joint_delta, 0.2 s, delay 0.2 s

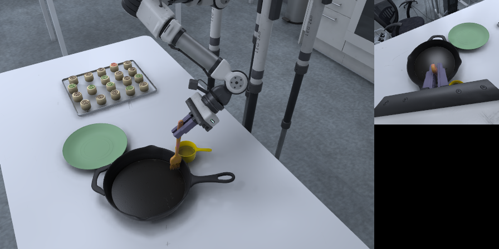R joints -13 105 -114 114 -122 101 -41, 606 372 924, 79 -13 -61, -18 -98 -2, 6. Torso joints 663. Base. Camera 923 977 1590, -37 -63 -68, -87 50 0

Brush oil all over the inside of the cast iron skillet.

R615531487574472452481494 B500500500
